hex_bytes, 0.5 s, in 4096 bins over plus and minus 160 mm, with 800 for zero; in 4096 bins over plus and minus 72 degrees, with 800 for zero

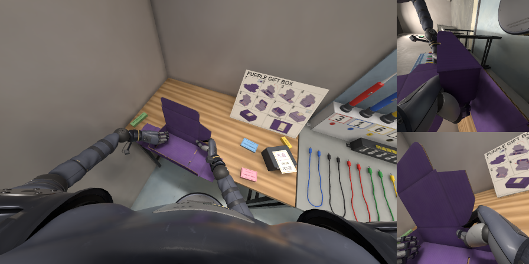R -1 661 340, -75 42 51, 47 -19 86, 0, tips 18 43 123, 23 56 127, 5 53 126, -12 51 121, -27 48 109. L -219 700 394, 35 66 67, -89 0 46, 31, tips 16 -28 123, 21 -73 124, 4 -76 125, -13 -74 122, -27 -76 110. Base. Head 5 59. Camera 723, 0 86 52, 100 0 0

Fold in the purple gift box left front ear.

7F88037FF800800800FFF80C7FE80280080080080080080080080080080080080081770789189E800883BD27FF7EA7FF7FE817800801812802800800800800800800800800800800800
